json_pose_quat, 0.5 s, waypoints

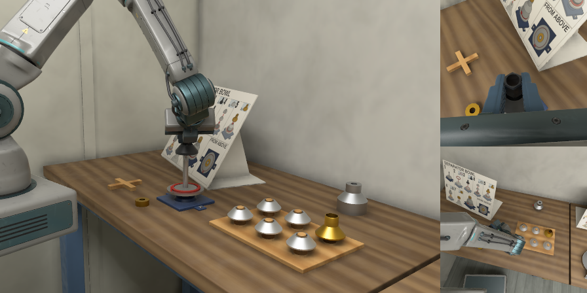R 474 -136 976, 56 61 -56, 74 -67 1, 19. Base. Camera -319 -883 1201, 76 61 -22, 63 -77 3
{"arm": {"position": [0.474, -0.136, 0.976], "rotation": [0.184, -0.807, -0.362, -0.429], "gripper": 0.019}, "base": [0.000, 0.000, 0.000]}

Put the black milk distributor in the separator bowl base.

{"arm": {"position": [0.495, -0.114, 0.959], "rotation": [0.184, -0.807, -0.361, -0.429], "gripper": 0.012}}
